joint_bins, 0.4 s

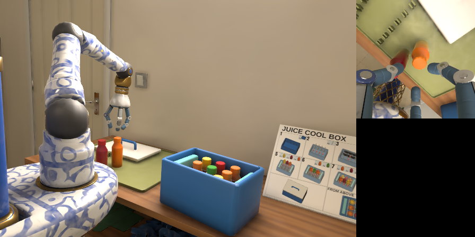R joints -58 44 -50 88 38 72 71, 490 232 191, -13 3 -99, 32 -94 -7, 47, tips 0 -31 146, 27 16 147, -27 16 146. Torso joints 585. Base. Camera -398 -620 493, 84 51 -20, 53 -85 6

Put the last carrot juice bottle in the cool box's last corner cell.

133 139 137 135 136 112 122 71 128 130 127 125 125 127 131 126 127 128 128 128 128
